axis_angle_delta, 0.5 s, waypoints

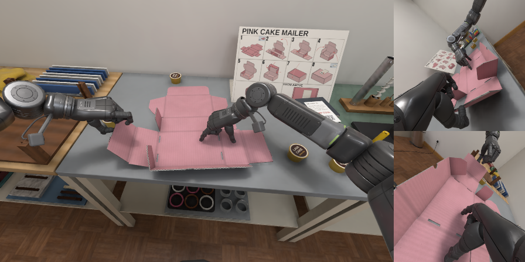R 551 -101 772, 2 1 -100, 10 100 1, 71, tips 15 -13 123, 15 104 124, 7 43 75, -10 40 66, -22 39 60. L 540 208 862, 23 -31 -92, -14 93 -34, 26, tips 16 -18 106, 16 -75 108, 6 -44 74, -9 -40 66, -21 -39 59. Base. Head -3 39. Camera 155 -3 1265, 67 -4 -74, -5 -100 1

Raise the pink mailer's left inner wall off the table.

right position: -0.5 -0.1 -2.1; rotation: -0.50 0.85 0.15 1.4; gripper: 5.7; thumb: 0.7 1.9 0.4; index: 0.3 -1.3 0.3; middle: 0.0 0.0 0.0; ring: 0.0 0.0 0.0; little: 0.0 0.0 0.0
left position: -0.7 -3.7 1.0; rotation: -0.36 0.61 -0.70 14.6; gripper: 2.6; thumb: 0.1 0.0 0.0; index: -0.1 0.0 0.0; middle: 0.0 0.0 -0.1; little: -0.1 0.0 0.1
base: 0.0 0.0 0.0
